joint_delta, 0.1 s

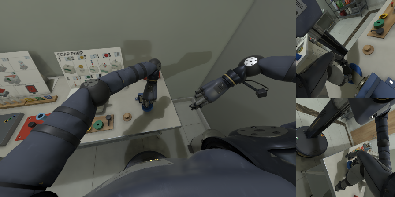R joints 26 112 -45 125 144 -58 -124, 311 -340 1004, 32 14 -94, -41 91 0, 96, tips 15 -8 124, 24 102 125, 6 102 126, -10 40 66, -22 39 60. L joints 78 -19 -97 43 106 -111 -143, 438 -104 901, 0 0 -100, 88 -48 0, 24, tips 16 -26 124, 24 -65 126, 7 -65 125, -10 -43 56, -22 -41 51. Torso joints 715. Base. Head -16 55. Camera 120 -20 1416, 55 -16 -82, -27 -96 0

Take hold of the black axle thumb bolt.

R500500500500500500500499t500500500i500499500m500500500r500500500l501500500 L501502501502500500503485t500493498i499503499m500503499r500500500l501501501 B500500500
